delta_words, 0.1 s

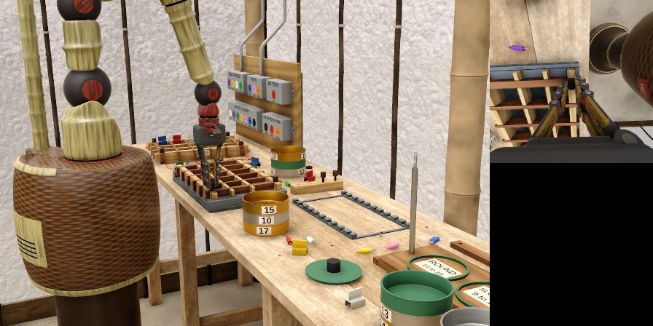R -121 513 1803, -1 100 0, -93 -1 -38, 15. Base. Camera 605, -1 25 97, 100 3 0

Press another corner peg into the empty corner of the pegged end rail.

R left 2 down 9 tipaway 0 close 6 B500500500
